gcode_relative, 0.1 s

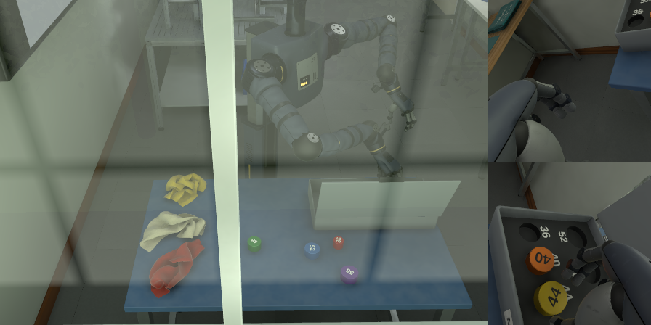R 525 0 94, 0 0 -100, 100 0 0, 46, tips 15 16 124, 24 77 125, 6 78 125, -10 42 60, -22 41 55. L 397 281 163, 0 0 -100, -100 1 0, 60, tips 15 -9 124, 24 -84 125, 7 -85 125, -10 -40 66, -21 -39 60. Base. Camera 1127 -1390 1272, -56 57 -60, 72 69 -2

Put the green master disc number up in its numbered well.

T1 G91 G1 X-5.0 Y-10.1 Z5.4 A0.0 B0.0 C-0.2 S66.9
T1 M100 (thumb) 0.0 -3.5 0.0
T1 M100 (index) 0.0 3.5 0.0
T1 M100 (middle) 0.0 3.5 0.0
T2 G91 G1 X0.0 Y0.0 Z0.0 A0.0 B0.0 C0.0 S60.2
